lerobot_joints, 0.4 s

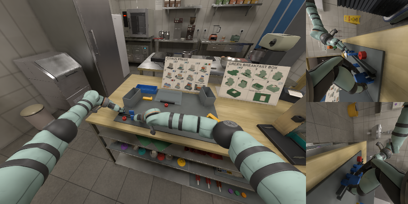R joints 79 21 -77 74 49 -42 4, 601 99 44, 64 -7 -76, 10 99 0, 17, tips 13 18 104, 12 59 105, 5 37 59. L joints 72 34 -39 19 141 -92 -120, 679 245 44, 58 -28 -76, 44 90 0, 18, tips 13 -17 104, 13 -58 106, 5 -37 59. Torso joints 232. Base. Camera 159 4 548, 78 3 -63, 3 -100 0
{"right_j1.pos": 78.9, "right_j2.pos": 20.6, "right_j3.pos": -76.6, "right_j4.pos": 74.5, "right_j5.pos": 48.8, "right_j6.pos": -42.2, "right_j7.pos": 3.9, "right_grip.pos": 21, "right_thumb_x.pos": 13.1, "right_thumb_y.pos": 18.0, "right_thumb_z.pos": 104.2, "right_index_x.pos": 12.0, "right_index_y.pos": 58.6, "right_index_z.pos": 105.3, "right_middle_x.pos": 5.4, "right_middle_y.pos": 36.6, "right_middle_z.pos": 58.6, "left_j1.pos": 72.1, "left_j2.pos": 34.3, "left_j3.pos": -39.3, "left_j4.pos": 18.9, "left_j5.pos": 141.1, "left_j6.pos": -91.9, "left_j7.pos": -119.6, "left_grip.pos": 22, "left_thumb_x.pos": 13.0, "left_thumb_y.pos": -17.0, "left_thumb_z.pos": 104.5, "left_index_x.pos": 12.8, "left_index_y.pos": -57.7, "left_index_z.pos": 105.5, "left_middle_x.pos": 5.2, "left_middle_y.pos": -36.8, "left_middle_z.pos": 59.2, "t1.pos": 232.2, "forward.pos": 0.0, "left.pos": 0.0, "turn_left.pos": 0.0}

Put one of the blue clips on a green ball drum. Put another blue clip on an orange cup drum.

{"right_j1.pos": 84.3, "right_j2.pos": 25.5, "right_j3.pos": -74.7, "right_j4.pos": 81.5, "right_j5.pos": 57.6, "right_j6.pos": -48.5, "right_j7.pos": 4.7, "right_grip.pos": 3, "right_thumb_x.pos": 14.1, "right_thumb_y.pos": 37.0, "right_thumb_z.pos": 99.2, "right_index_x.pos": 15.4, "right_index_y.pos": 38.5, "right_index_z.pos": 99.4, "right_middle_x.pos": 5.4, "right_middle_y.pos": 36.6, "right_middle_z.pos": 55.6, "left_j1.pos": 70.2, "left_j2.pos": 42.0, "left_j3.pos": -38.8, "left_j4.pos": 36.7, "left_j5.pos": 140.2, "left_j6.pos": -90.9, "left_j7.pos": -107.4, "left_grip.pos": 4, "left_thumb_x.pos": 14.8, "left_thumb_y.pos": -37.3, "left_thumb_z.pos": 99.5, "left_index_x.pos": 14.9, "left_index_y.pos": -38.8, "left_index_z.pos": 99.6, "left_middle_x.pos": 5.2, "left_middle_y.pos": -36.8, "left_middle_z.pos": 56.2, "t1.pos": 232.3, "forward.pos": 0.1, "left.pos": 0.2, "turn_left.pos": 0.0}
